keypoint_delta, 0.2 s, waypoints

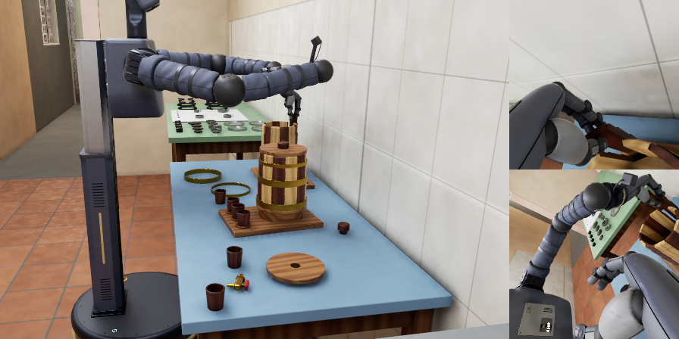R 44 103 1587, -98 0 22, 21 30 93, 54, tips 15 12 124, 24 81 126, 7 81 125, -10 40 66, -21 39 59. L 170 308 1925, 2 100 -5, -70 -2 -72, 5, tips 15 -35 125, 24 -54 126, 6 -54 125, -10 -43 56, -22 -42 51. Base. Camera 559, 0 27 96, 100 -2 0

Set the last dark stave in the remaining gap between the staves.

R500500500499499495501501504t500500500i500500500m500500500r500500500l500500500 L494504494503500503497500497t505476491i496514494m500509495r500500500l500500500 B500500500
